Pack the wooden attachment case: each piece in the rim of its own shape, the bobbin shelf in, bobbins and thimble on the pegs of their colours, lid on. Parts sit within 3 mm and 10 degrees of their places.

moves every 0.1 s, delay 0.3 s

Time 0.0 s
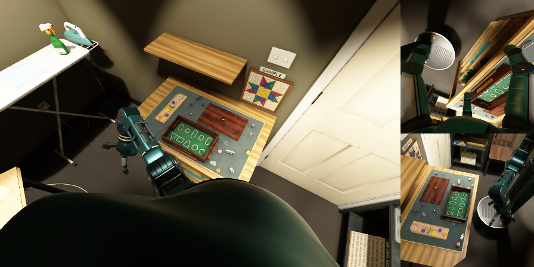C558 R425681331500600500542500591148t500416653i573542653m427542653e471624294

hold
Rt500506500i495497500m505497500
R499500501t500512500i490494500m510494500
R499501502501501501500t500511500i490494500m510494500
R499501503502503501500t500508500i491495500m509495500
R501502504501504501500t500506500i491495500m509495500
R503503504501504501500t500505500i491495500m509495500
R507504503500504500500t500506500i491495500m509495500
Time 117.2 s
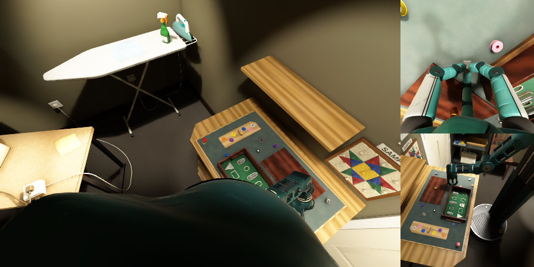C558 R606719285494600498425497566008t500488652i510506652m489506652e543633269

hold
hold
R500495500
R499487500
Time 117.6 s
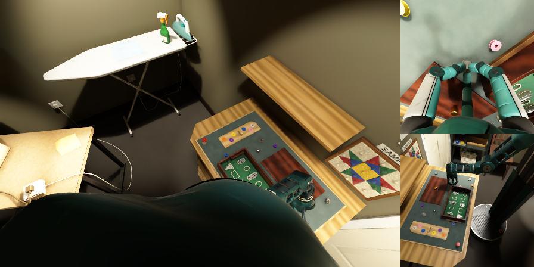C558 R606718285494600498425497566008t500488652i510506652m489506652e543634269

R493473502500499500500
R484462506
R470461510500498500500
R458467515499497501500
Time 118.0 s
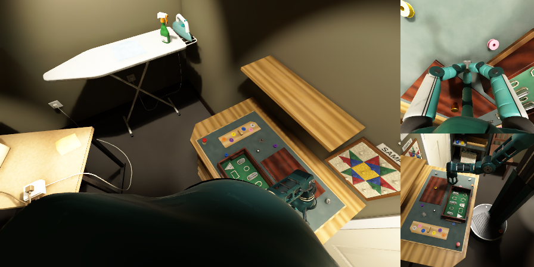C558 R605714285494600498425497566008t500488652i510506652m489506652e541635268

R449481518499495502500
R445493520499494502500
R445500519499493502500
R447502518499492502500
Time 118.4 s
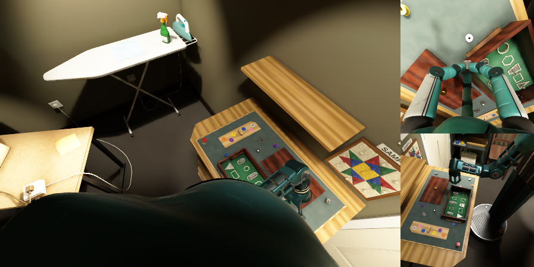C558 R592698290495600497423498563008t500488652i510506652m489506652e529640265

R454511516500492502500
R464522512500493502500
R479533508500496501500
R490538504500498501500
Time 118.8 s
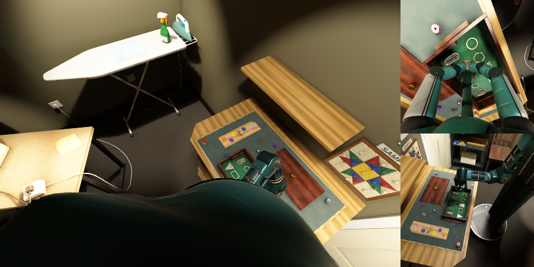C558 R569698298494600495416497554008t500488652i510506652m489506652e516644260

R497529501
R499516500
R500507500
R500503500
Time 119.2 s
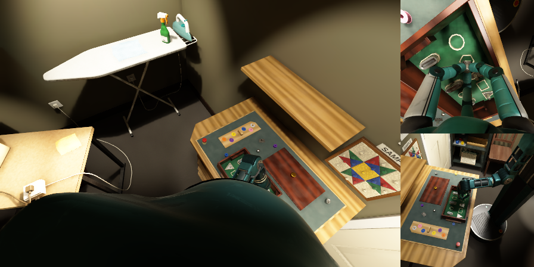C558 R560712300492600494413496550008t500488652i510506652m489506652e512645259

hold
hold
hold
hold
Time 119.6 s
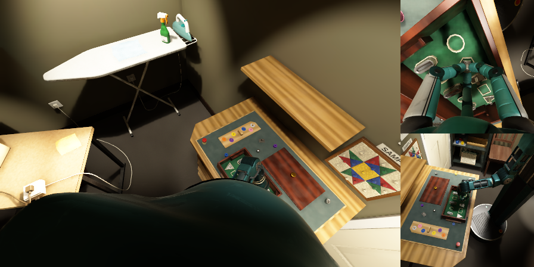C558 R560715301492600494413496550008t500488652i510506652m489506652e513645259

hold
R499501500501500498500
R498503499502499497500
R498504499
R500505500
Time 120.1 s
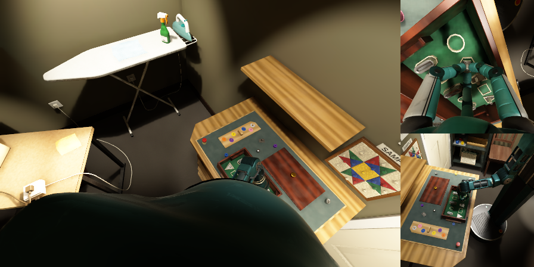C558 R560715301492600495413496550008t500488652i510506652m489506652e513645259

R500505500
R500503500
R500501500
hold
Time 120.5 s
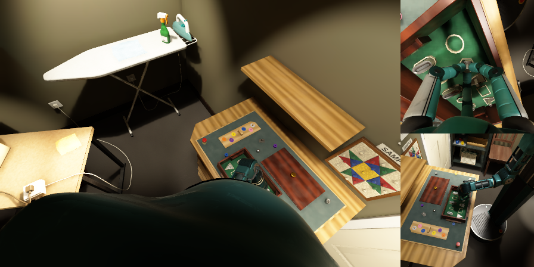C558 R560717301495600496413498549008t500488652i510506652m489506652e512645258

hold
R500501500t500503499i496498498m503498498
Rt500501500i499500500m501500500
Rt500499500i501500500m499500500
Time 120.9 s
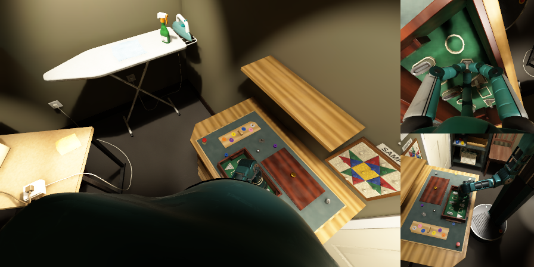C558 R560718300495600496413498549008t500488652i510506652m490506652e512645258

R500500500t500498500i501501500m499501500
R500499500t500498500i502501500m498501500
hold
R500498500
R500496500t500499500
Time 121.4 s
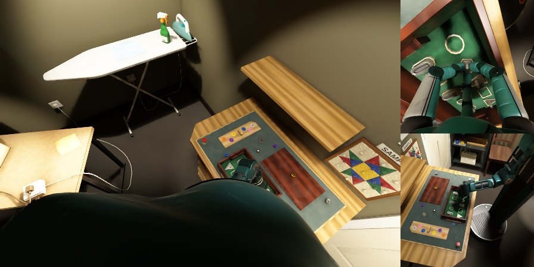C558 R560718300495600496413498549011t500486652i512507653m488507652e512645258

R500493500
R500491500i501500500m499500500
R500492500
R500495500
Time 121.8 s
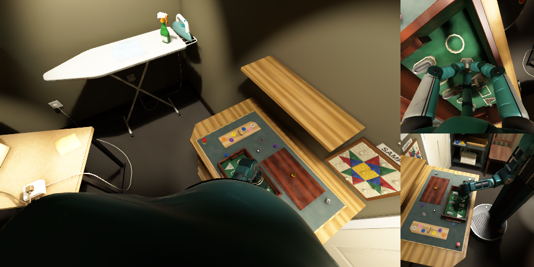C558 R560716300495600496413498549014t500485652i513508653m487508652e511645258

R500498500
R500499500
hold
hold
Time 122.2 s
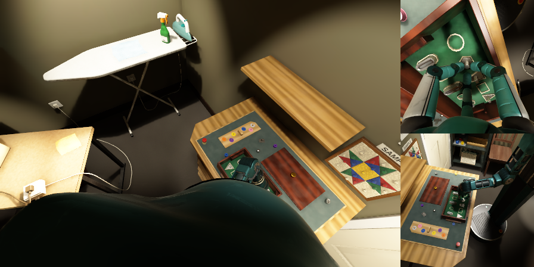C558 R560714300495600496413498549015t500484652i514508653m486508652e511645257

R501495498500502500500t500497500i502501500m498501500
R503488494499505500500t500492500i507504500m493504500
R506480485499513499500
R511476477499521497500t500495500
R515482468499529495500
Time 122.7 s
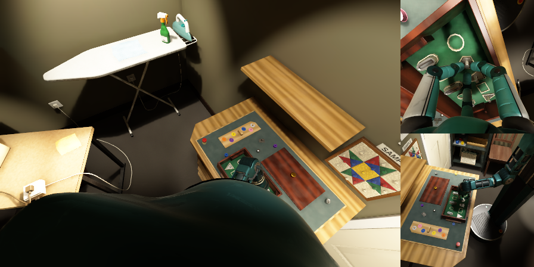C558 R560713300495600496413498550016t500484652i514508653m486508652e511645257

R517491463501534492500
R518498460503537489500
R518500459504538487500
R517500459504538486500
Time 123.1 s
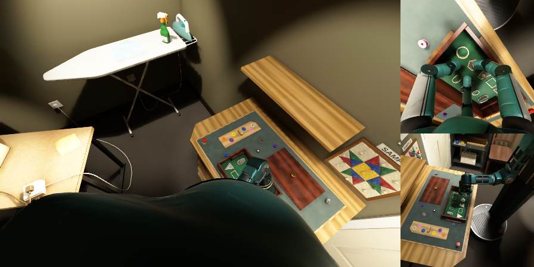C558 R565704291498600497432501573031t500476652i520512653m480512652e511645255

R517500460504537485500
R518500460505537486500
R518500460505537488500
R518500461504535491500
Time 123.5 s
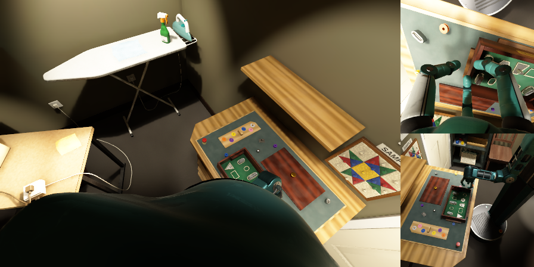C558 R573704273515599499482503598031t500476652i521512653m479512652e509646251

R518501463504533493500
R516504468504528495500
R512509475503522498500
R508520485501513507500
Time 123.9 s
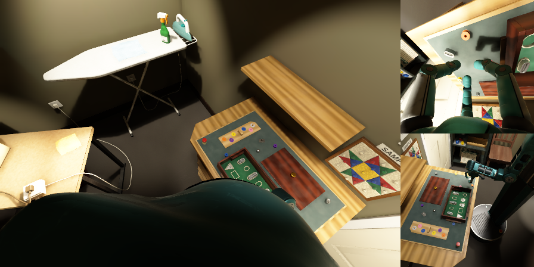C558 R581703256531595494536494593031t500476652i521512653m479512652e509646249

R505529493501506516500
R504525498501502520500
R503516499501500518500
R501507500500500511500
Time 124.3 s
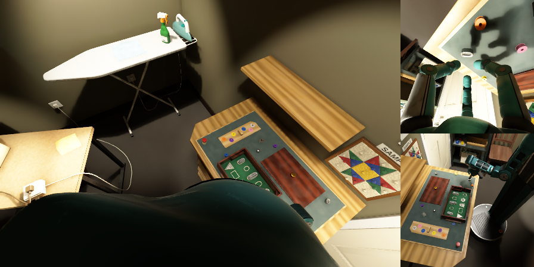C558 R587708245528595488564491576031t500476652i521512653m479512652e518645251

R499501500500500504500
hold
hold
hold
